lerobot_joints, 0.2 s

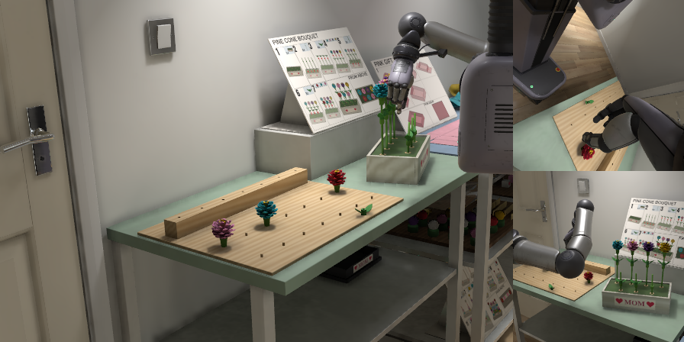R joints 108 114 97 124 -60 -98 -67, 271 -344 997, 10 -20 -98, 15 97 -19, 11, tips 13 23 105, 12 57 105, 6 36 62, -8 34 55. Torso joints 720. Base. Camera 102 1307 1311, 31 -91 -27, -95 -31 -5
{"j1.pos": 107.8, "j2.pos": 113.8, "j3.pos": 97.3, "j4.pos": 123.8, "j5.pos": -59.8, "j6.pos": -97.6, "j7.pos": -66.9, "grip.pos": 14, "thumb_x.pos": 13.0, "thumb_y.pos": 22.6, "thumb_z.pos": 104.8, "index_x.pos": 12.5, "index_y.pos": 56.6, "index_z.pos": 105.2, "middle_x.pos": 5.6, "middle_y.pos": 36.2, "middle_z.pos": 61.8, "ring_x.pos": -8.1, "ring_y.pos": 33.7, "ring_z.pos": 55.0, "t1.pos": 719.6, "forward.pos": 0.0, "left.pos": 0.0, "turn_left.pos": 0.0}

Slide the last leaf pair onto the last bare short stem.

{"j1.pos": 106.8, "j2.pos": 108.4, "j3.pos": 94.7, "j4.pos": 126.4, "j5.pos": -60.2, "j6.pos": -96.9, "j7.pos": -71.5, "grip.pos": 14, "thumb_x.pos": 12.8, "thumb_y.pos": 22.7, "thumb_z.pos": 104.8, "index_x.pos": 12.4, "index_y.pos": 56.5, "index_z.pos": 105.4, "middle_x.pos": 5.5, "middle_y.pos": 36.6, "middle_z.pos": 61.8, "ring_x.pos": -8.1, "ring_y.pos": 33.7, "ring_z.pos": 55.1, "t1.pos": 719.6, "forward.pos": 0.0, "left.pos": 0.1, "turn_left.pos": 0.0}
